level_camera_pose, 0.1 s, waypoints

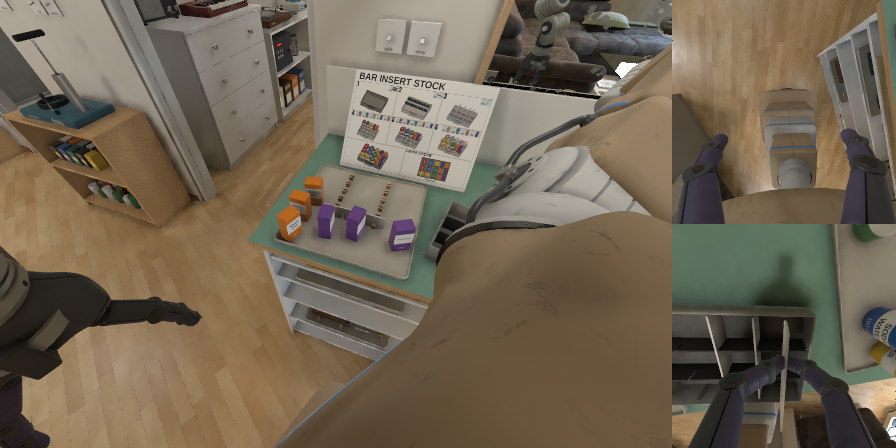R 494 461 387, -4 98 -18, 84 -7 -54, 0, tips 0 -5 145, 0 8 146. L -217 299 67, 0 100 0, 64 0 77, 126, tips 0 75 146, 0 -74 147. Base. Head -50 48. Camera 564, 0 75 67, 100 0 0
R623615347496598482584493446000t500500500i500500500 L446575267500600500564500577126t500500500i500500500 B500500500 E500500

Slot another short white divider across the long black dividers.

R623616346496598482584493446000t500527482i500460469 B501499500
